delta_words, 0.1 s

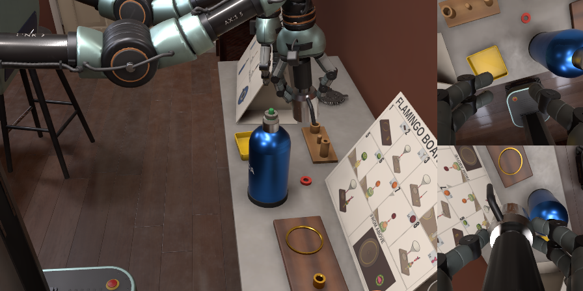R 160 470 816, 15 99 3, -95 13 28, 45, tips 0 -31 145, 12 31 146, -12 31 146. L 107 535 1025, 4 100 -5, -26 -4 -96, 40, tips 0 30 145, 12 -27 146, -12 -27 146. Base. Camera 815, -2 59 81, 100 3 0

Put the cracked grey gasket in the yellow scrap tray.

R left 1 up 1 close 15t500526491i500479495m500480495 L up 16 near 4 tipaway 3 ccw 3 tipleft 3 open 3t500501501i500497501m500497501 B500500500
